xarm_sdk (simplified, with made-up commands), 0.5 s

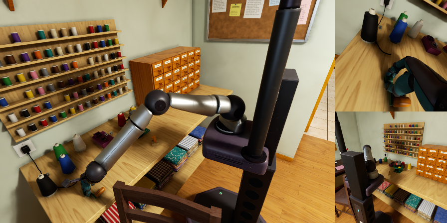R 591 478 17, 11 22 -97, 91 -42 1, 17, tips 15 31 125, 24 61 126, 7 65 125, -10 40 66, -21 39 60. Base. Camera -26 719 708, 44 -75 -49, -88 -47 -7
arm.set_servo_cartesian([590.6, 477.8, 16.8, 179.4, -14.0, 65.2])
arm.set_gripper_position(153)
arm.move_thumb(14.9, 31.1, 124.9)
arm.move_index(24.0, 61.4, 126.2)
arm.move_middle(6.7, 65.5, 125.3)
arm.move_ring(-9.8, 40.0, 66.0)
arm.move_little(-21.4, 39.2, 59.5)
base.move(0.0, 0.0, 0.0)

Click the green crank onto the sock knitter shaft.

arm.set_servo_cartesian([588.8, 478.3, 13.9, 179.8, -14.0, 65.2])
arm.set_gripper_position(0)
arm.move_thumb(17.6, 56.8, 115.5)
arm.move_index(21.7, 47.1, 119.9)
arm.move_middle(5.9, 54.7, 120.9)
arm.move_ring(-9.8, 40.3, 60.9)
arm.move_little(-20.8, 39.4, 54.4)
